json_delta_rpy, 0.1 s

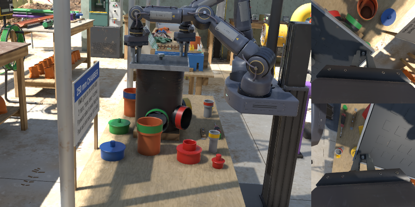R 408 -119 1073, 0 0 -100, 91 42 0, 17. L 646 113 1073, 0 0 -100, 83 55 -1, 17. Base. Camera 467 1897 1420, 4 -95 -30, -100 -5 4

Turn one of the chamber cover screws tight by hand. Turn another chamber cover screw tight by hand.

{"right": {"position": {"x": 0.1, "y": -0.2, "z": -0.9}, "rotation": {"roll": 0.0, "pitch": 0.0, "yaw": 9.4}}, "left": {"position": {"x": 0.2, "y": -0.4, "z": -0.8}, "rotation": {"roll": 0.2, "pitch": 0.1, "yaw": 10.3}}}
